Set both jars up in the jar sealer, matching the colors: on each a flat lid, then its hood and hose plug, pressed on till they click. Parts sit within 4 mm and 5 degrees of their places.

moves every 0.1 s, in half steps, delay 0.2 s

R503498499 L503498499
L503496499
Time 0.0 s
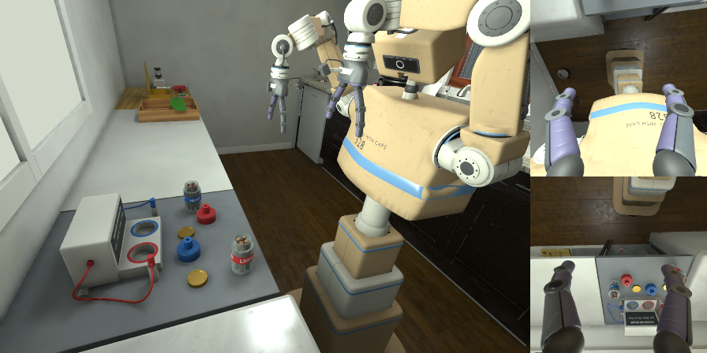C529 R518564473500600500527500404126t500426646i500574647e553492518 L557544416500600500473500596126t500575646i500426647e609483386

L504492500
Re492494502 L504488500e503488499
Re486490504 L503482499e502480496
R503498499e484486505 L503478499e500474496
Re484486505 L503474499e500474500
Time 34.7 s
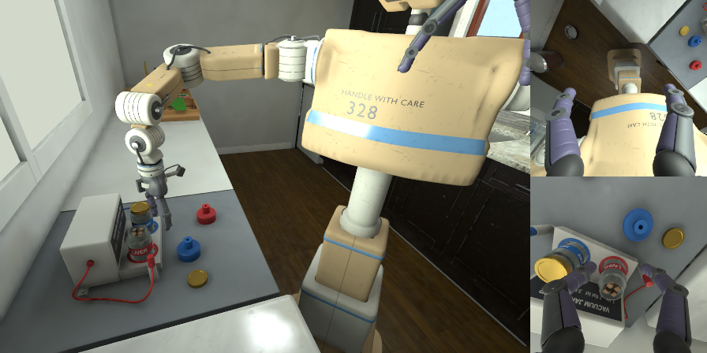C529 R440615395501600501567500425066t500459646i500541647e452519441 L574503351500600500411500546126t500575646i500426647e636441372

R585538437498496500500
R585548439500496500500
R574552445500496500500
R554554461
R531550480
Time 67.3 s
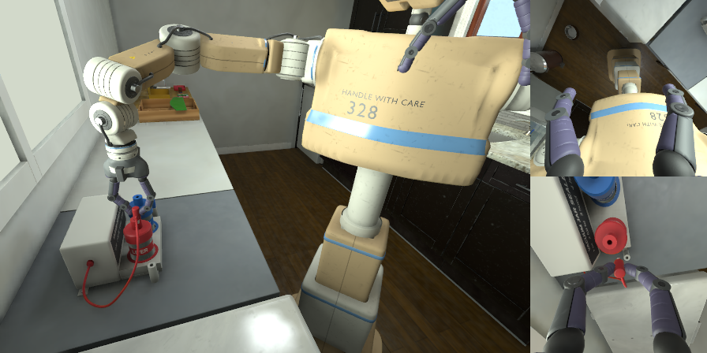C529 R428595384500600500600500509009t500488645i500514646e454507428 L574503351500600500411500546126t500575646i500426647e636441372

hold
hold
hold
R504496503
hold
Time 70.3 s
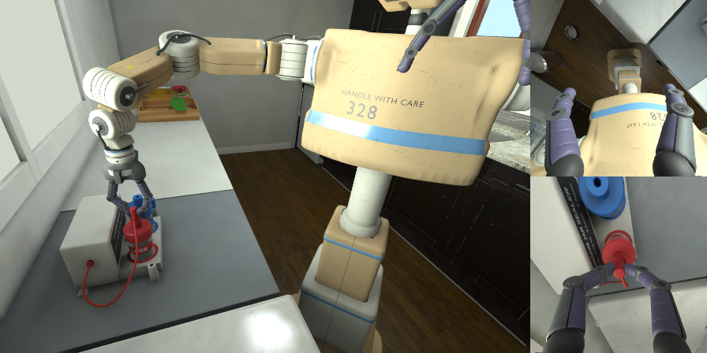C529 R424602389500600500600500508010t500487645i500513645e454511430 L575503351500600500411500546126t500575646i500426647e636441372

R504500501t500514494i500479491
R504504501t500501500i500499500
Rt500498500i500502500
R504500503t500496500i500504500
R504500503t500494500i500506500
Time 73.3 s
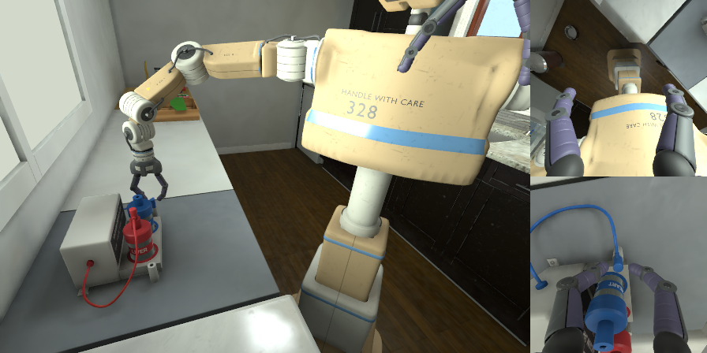C529 R416625435501600500599499517029t500477646i500522647e453520458 L574503351500600500411500546126t500575646i500426647e636441372

hold
hold
hold
hold
hold
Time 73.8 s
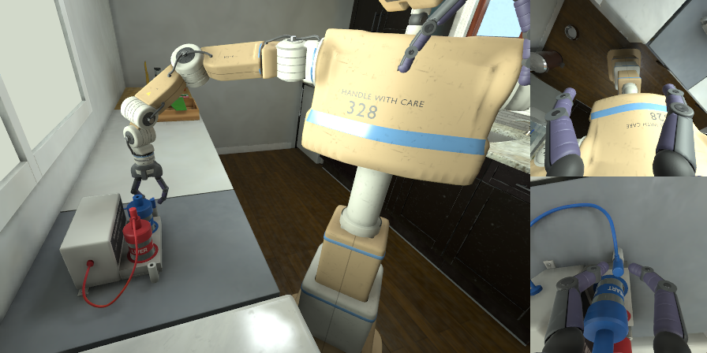C529 R416627435501600500599499517029t500477646i500522647e453521457 L575503351500600500411500546126t500575646i500426647e636441372

R502496498
hold
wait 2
R504496503t500506500i500495500
R503496504
Rt500506500i500495500
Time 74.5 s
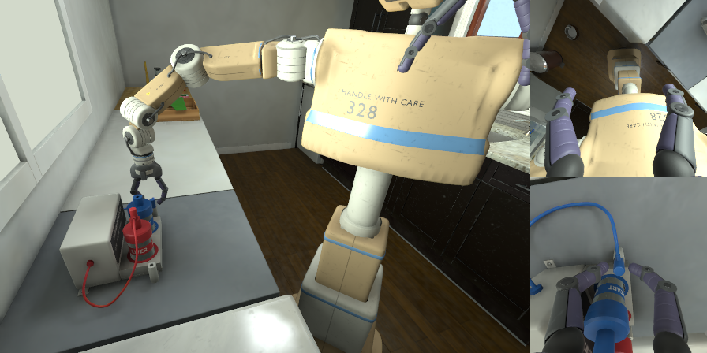C529 R415627435501600500599499517029t500477646i500522647e453521456 L574503351500600500411500546126t500575646i500426647e636441372

Rt500506500i500495500
Rt500506500i500495500
Rt500506500i500495500
Rt500505498i500492497
Rt500515492i500476488
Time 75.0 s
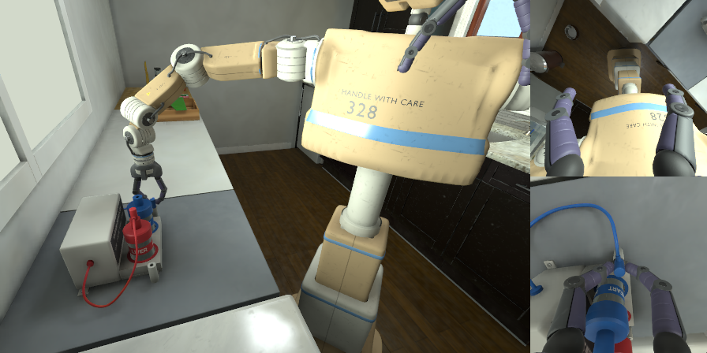C529 R415627435501600500599499517014t500486647i500516647e453521457 L574503351500600500411500546126t500575646i500426647e636441372

Rt500524486i500464479
R506496503t500525486i500464479
Rt500526485i500463476
Ri500462476
hold
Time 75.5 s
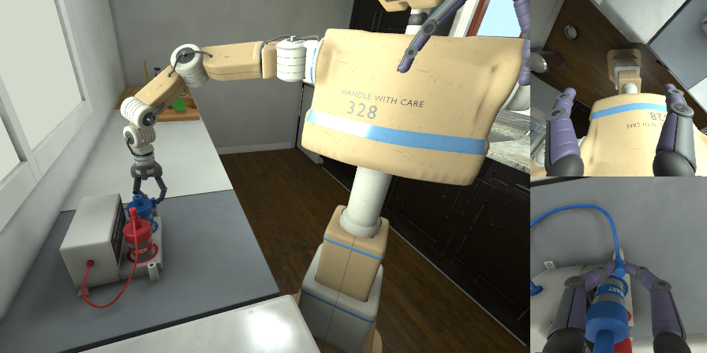C529 R416627435501600500599499517010t500488645i500514646e453521457 L574503351500600500411500546126t500575646i500426647e636441372

hold
R504484501
R504470501
R504452501
R504434499
R504416488
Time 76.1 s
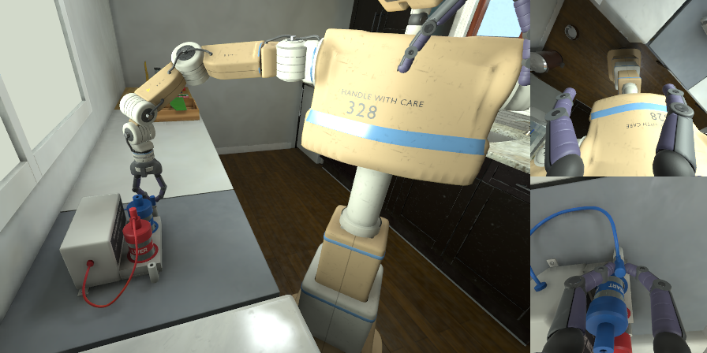C529 R416623435500600500599500517010t500488645i500515646e453520458 L574503351500600500411500546126t500575646i500426647e636441372

R501406474
R502406456500500500500
R502414442
R502426428
R500442423e492474428
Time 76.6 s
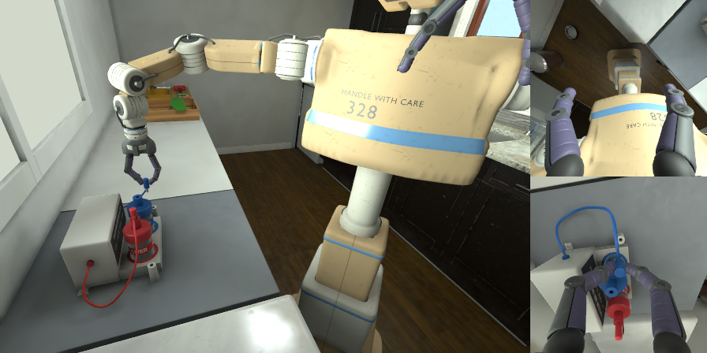C529 R415602429500600499599500517010t500488645i500515646e453513462 L575503351500600500411500545126t500575646i500426647e636441372

R502478440e494486437
R503512466e498500455
R504520488
hold
hold
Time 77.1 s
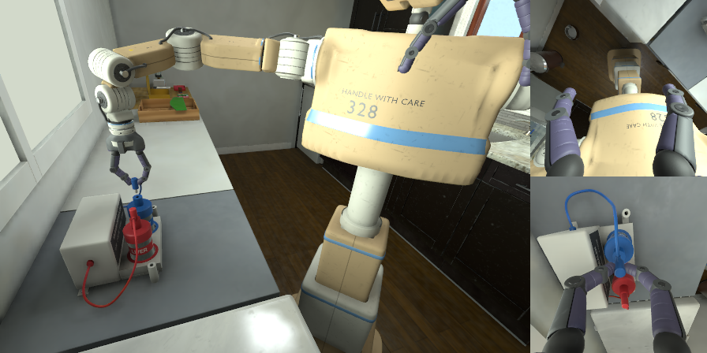C529 R415596414500600500599500517010t500488645i500515646e452509450 L575504350500600500411500546126t500575646i500426647e636441372

hold
R506500501
R508506501
R506512503
R504516503
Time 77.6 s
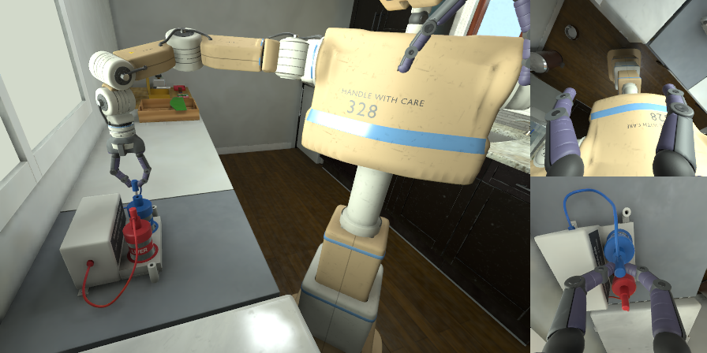C529 R415597414500600500599500517010t500488645i500515646e452509449 L575503351500600500411500546126t500575646i500426647e636441371

R504516503
R504516503
R504520503
R504522501
R504522501
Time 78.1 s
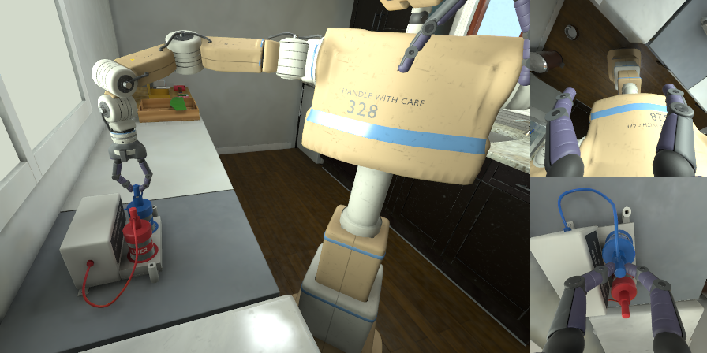C529 R415602414500600500599500517010t500489645i500515646e452511448 L575503351500600500411500546126t500575646i500426647e636441371

R504522503
R504522503
R504524503
hold
hold
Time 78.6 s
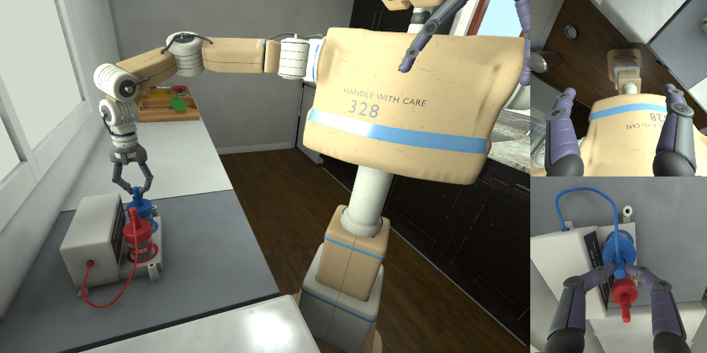C529 R415604414500600499599500516009t500488644i500514644e452513447 L575503351500600500411500546126t500575646i500426647e635441371

R506512503
R506502503
R506494503
R506486503
R506484503
